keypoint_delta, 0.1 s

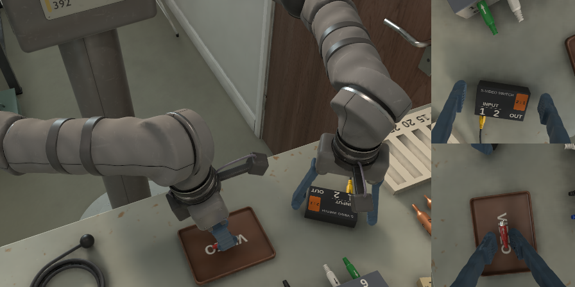R 4 622 377, 23 97 10, 39 0 -92, 20. L 200 621 427, 1 100 5, -97 0 26, 114. Camera 666, -1 73 68, 100 1 0

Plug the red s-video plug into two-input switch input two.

R502515501502500496498500504 L500515501504500499496500501
